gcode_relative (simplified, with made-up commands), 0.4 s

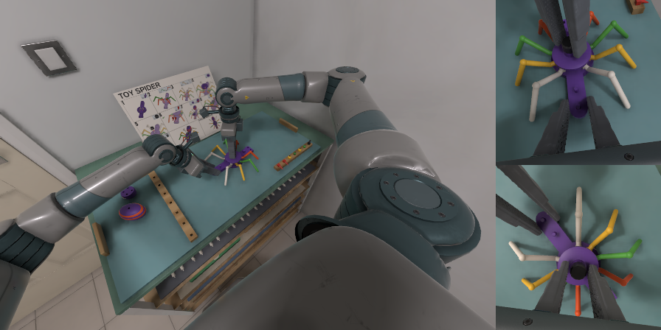R 560 -330 867, 0 0 -100, 74 -67 0, 32. L 554 -230 833, 3 -57 -82, -100 -5 0, 29. Base. Head -39 49. Camera 117 -52 1388, 51 -41 -76, -63 -78 0

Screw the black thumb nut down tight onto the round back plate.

T1 G91 G1 X0.0 Y0.0 Z0.0 A0.0 B0.0 C0.0 S35.3
T2 G91 G1 X0.0 Y0.0 Z0.0 A0.0 B0.0 C0.0 S19.2
